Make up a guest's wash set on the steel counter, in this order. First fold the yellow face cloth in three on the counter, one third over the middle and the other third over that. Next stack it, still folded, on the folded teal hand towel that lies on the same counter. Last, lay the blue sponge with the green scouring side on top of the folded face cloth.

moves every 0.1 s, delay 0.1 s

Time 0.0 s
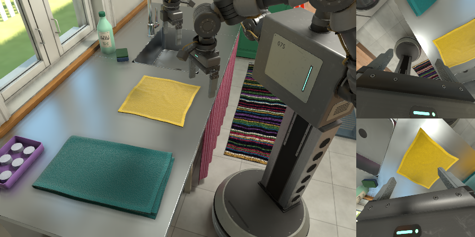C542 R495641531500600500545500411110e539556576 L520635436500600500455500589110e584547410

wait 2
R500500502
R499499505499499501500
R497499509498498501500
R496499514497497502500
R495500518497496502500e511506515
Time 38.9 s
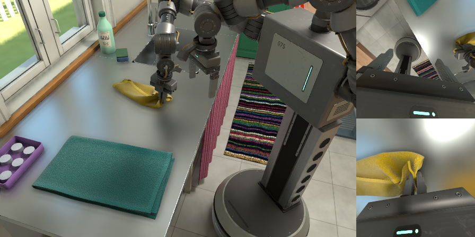C542 R483699502491599506584510447008e494604552 L520635436500600500455500589110e584547410

R487441509501500502500e514460509
R482440512502500503500e517454507
R476442515503500504500e519453504
R471447518504500505500e518460504
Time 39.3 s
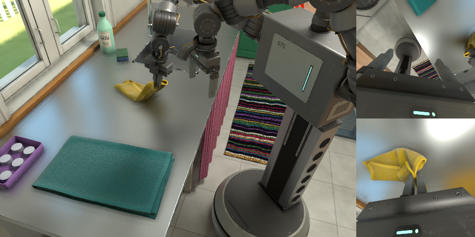C542 R477678507488599507584514447008e500588556 L520635436500600500455500589110e584547410

R466448520504500506500e517466503
R464451522504500506500e516469501
R464451523504500506500e517469498
R464451523504500506500e515472495
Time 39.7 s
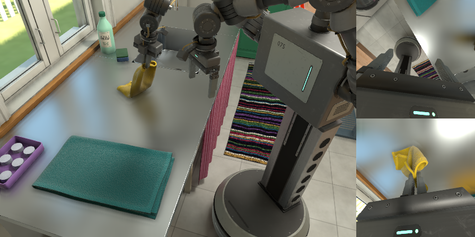C542 R465661514483598511583521448008e505579557 L520635436500600500455500589110e584547410

R463452524504500506500
R461454524504500506500
R460456525504500506500
R458456526505500507500
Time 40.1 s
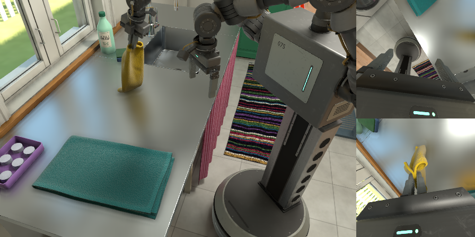C542 R451643523476596515581528449008e510570555 L520635436500600500455500589110e584547410

R459458526505500507500
R464463522504500507500
R471470518503500505500
R482482511
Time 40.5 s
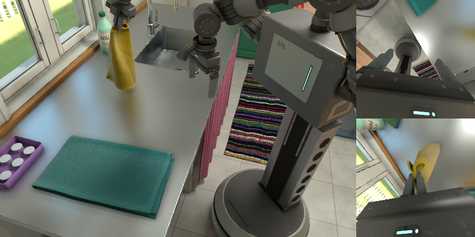C542 R437628532469593519579536450007e511566550 L520635436500600500455500589110e584547410

R492493505502500502500
Re502497498
hold
hold
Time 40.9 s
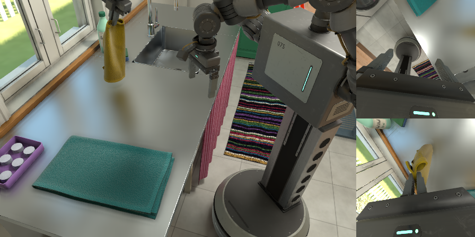C542 R434625534467592521578539451007e511565546 L520635436500600500455500589110e584547410

hold
hold
hold
hold
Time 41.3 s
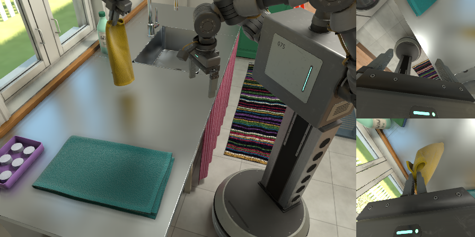C542 R434625534467592521578539451007e511564546 L520635436500600500455500589110e584547410

hold
hold
hold
hold
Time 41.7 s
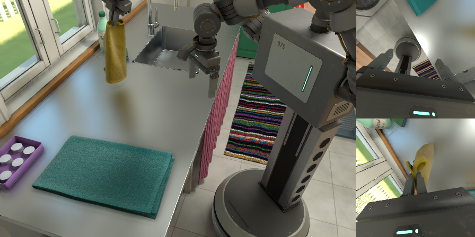C542 R434625534467592521578539451007e511564546 L520635436500600500455500589110e584547410

hold
hold
hold
hold
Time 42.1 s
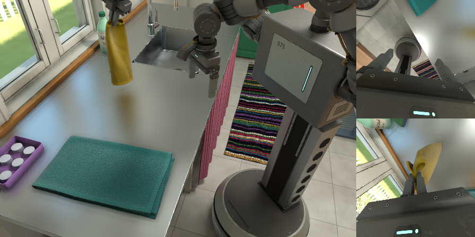C542 R434625534467592521578539451007e511564546 L520635436500600500455500589110e584547410

hold
hold
hold
hold
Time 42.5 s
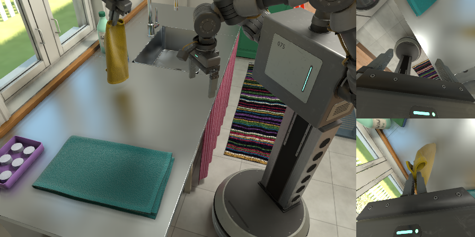C542 R434625534467592521578539451007e511564546 L520635436500600500455500589110e584547410

hold
hold
hold
hold
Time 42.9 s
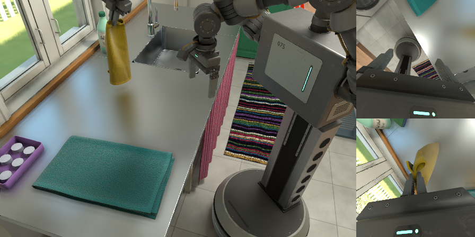C542 R434625534467592521578539451007e511564546 L520635436500600500455500589110e584547410

hold
hold
hold
hold
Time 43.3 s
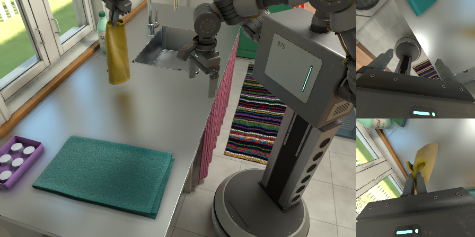C542 R434625534467592521578539451007e511564546 L520635436500600500455500589110e584547410

hold
hold
hold
hold
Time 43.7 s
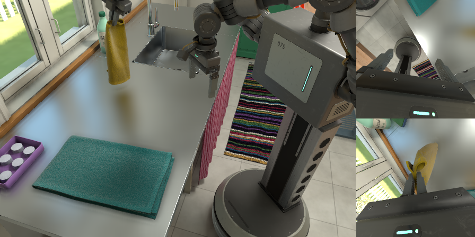C542 R434625534467592521578539451007e511564546 L520635436500600500455500589110e584547410

hold
hold
hold
hold
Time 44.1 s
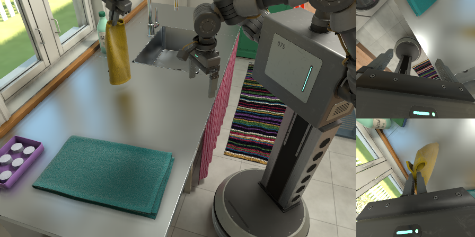C542 R434625534467592521578539451007e511564546 L520635436500600500455500589110e584547410

hold
hold
hold
hold
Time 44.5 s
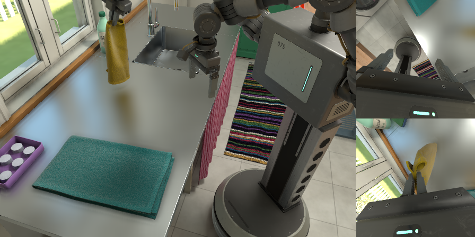C542 R434625534467592521578539451007e511564546 L520635436500600500455500589110e584547410

hold
hold
R500502500
R501515499
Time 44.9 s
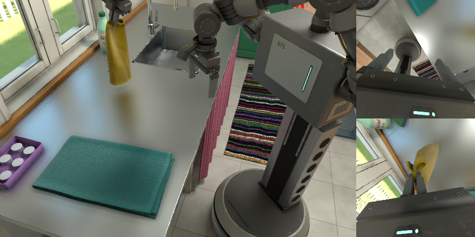C542 R434625534467592521578539451007e511564546 L520635436500600500455500589110e584547410

R503530498500500500500
R509540494499500499500
R516541490498500498500
R526538483498500498500
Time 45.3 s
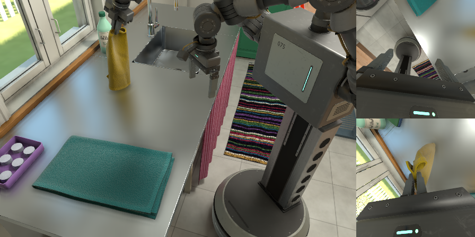C542 R437638532468593520579537451007e509570552 L520635436500600500455500589110e584547410

R534534479498500497500e499508512
R539532475498500497500e499506509
R540532475498500496500e498507506
R539534475498500496500e495510504
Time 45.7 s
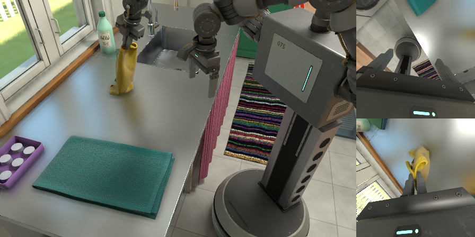C542 R450651523472594518580533450007e508573556 L520634436500600500455500589110e584546410

R537536477498500497500e494510500
R537537477498500497500
R537537477498500497500
R536536477498500497500
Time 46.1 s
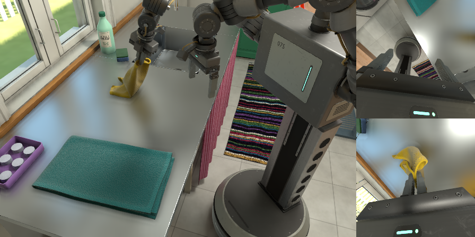C542 R462663516475595516581530449007e506576555 L520635436500600500455500589110e584547410

R534535478498500497500
R532533480498500497500
R529531482
R527530483498500498500
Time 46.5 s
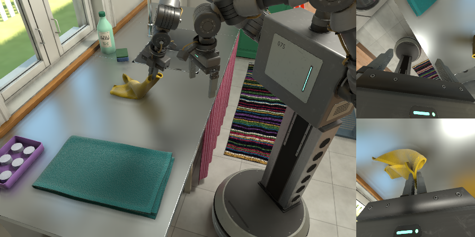C542 R475676508478596514582526448007e502581551 L520635436500600500455500589110e584547410

R527530483499500498500e489511481
R526529483498500497500e490512480
R525529484
R521526487499500498500e488522486
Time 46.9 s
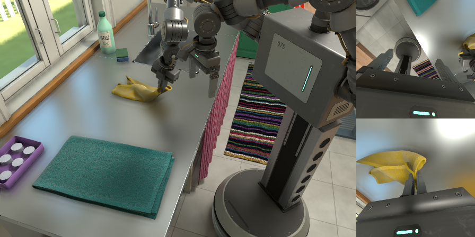C542 R485687501480597513582524448007e498586544 L520635436500600500455500589110e584547410

R516523490499500498500e489525491
R512522493
R510522494499500499500
R510522494499500499500
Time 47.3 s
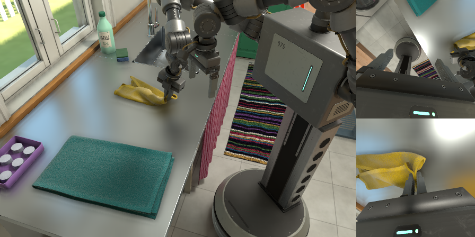C542 R491697498482598512582522448007e493594539 L520635436500600500455500589110e584547410

R509520494499500499513
R509514494
R509506494500500499533
R510501494
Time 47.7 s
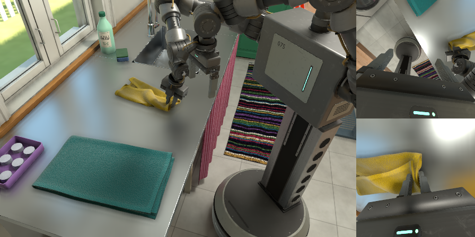C542 R494703496482598511583521448026e491600535 L520635436500600500455500589110e584547410

R509498494500500500512
R507490496499500499500
R503481498498500498516
R494472504497500496500
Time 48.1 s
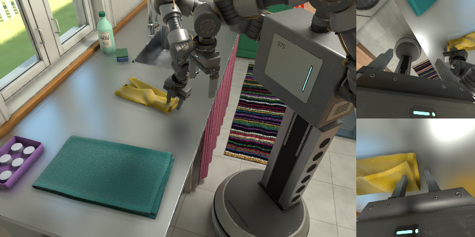C542 R497701494483598511583520448052e491599532 L520635435500600500455500589110e584547410

R487471509497500494511
R484473511496500494500e512484536
R487478509497500495500
R492487505
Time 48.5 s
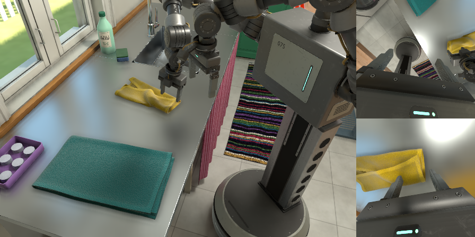C542 R493691497490599506584512447070e495593543 L520635436500600500455500589110e584547410

hold
R499499499500500500500
hold
hold
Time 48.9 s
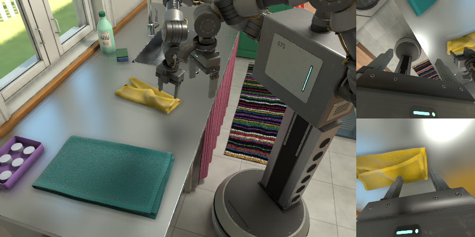C542 R491689497492599505584510447070e496591547 L520635435500600500455500589110e584546410

R493499505500494500500
R486498510500487499500
R479498514500482499500
R478498516500480498500
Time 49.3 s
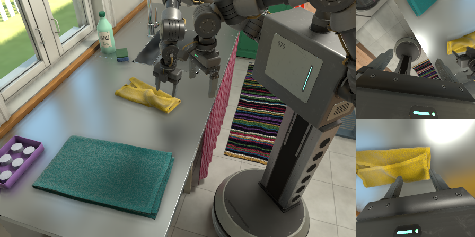C542 R488688499492600504589509456070e497591549 L520635436500600500455500589110e584546410

R476498517501479499500
R476498516501479499500
R476498515501479499500
R476497515500479499500
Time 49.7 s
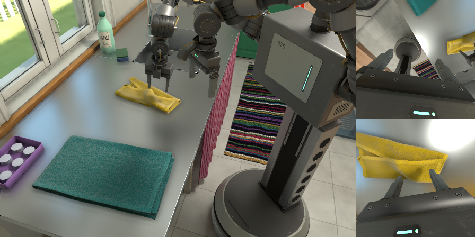C542 R478688506493600503599507484070e499593557 L520635436500600500455500589110e584546410

R476498516500479499500
R477499516500479499500e502507510
R476500516501479499500e501507507
R476500516501479499493
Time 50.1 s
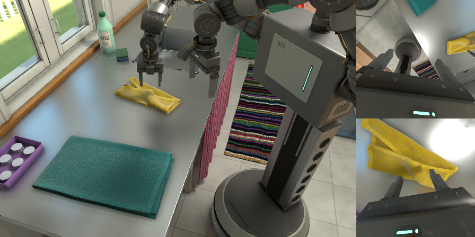C542 R470687511494600501599506508070e500594560 L520634436500600500455500589110e584546410

R476500515501479499500
R476500515500479499490
R476501515500479499500
R476502516501479499494e497508499
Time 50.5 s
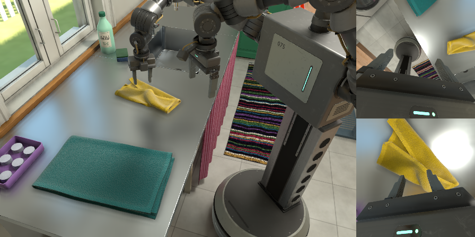C542 R460687518496600500592504538056e500596561 L520635436500600500455500589110e584547410

R476503515501479499500
R476503515501479499494
R476503515500479499500
R476502515500479499494e494508491
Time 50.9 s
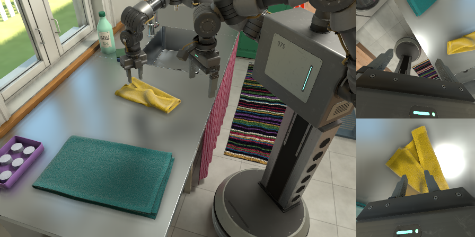C542 R451688523498600500581502559044e498598560 L520635436500600500455500589110e584546410

R477503515500479499500
R477503515501479499496
R479503513501482499500
R483502510501486500500e494508488
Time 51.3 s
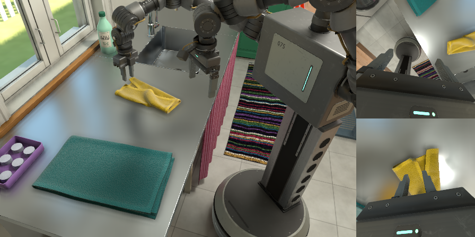C542 R442690530500600500560500580034e495601554 L520635436500600500455500589110e584546410

R491501506500491500500e497508496
hold
hold
R500500500
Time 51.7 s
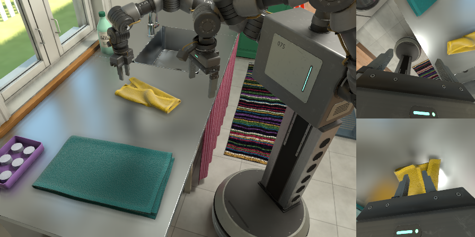C542 R439690531500600500553500585034e495603553 L520635436500600500455500589110e584546410

hold
R500500499
hold
R501502500
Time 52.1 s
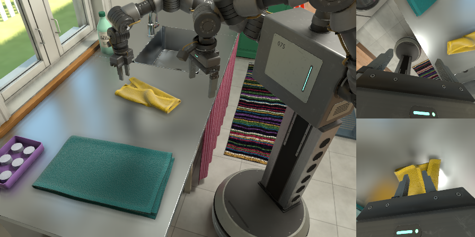C542 R439690531500600500553500585034e494603553 L520635436500600500455500589110e584547410

R501513500
R502525500
R501530500
R500526500e497519500
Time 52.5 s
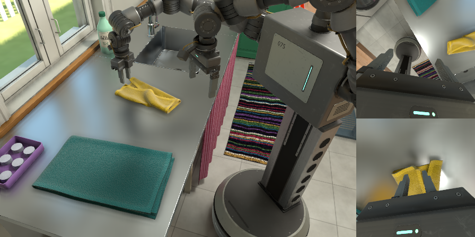C542 R440697531500600500553500585034e494607553 L520635436500600500455500589110e584547410

R500521500e498517501
R501518500e498514499
R500511500e499508500
hold
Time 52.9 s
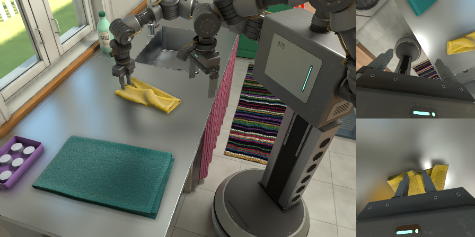C542 R440704531500600500553500585034e493612553 L520635436500600500455500589110e584547410

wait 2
R500501500500500500490
R500501500500500500490
R501500500500500500490
hold
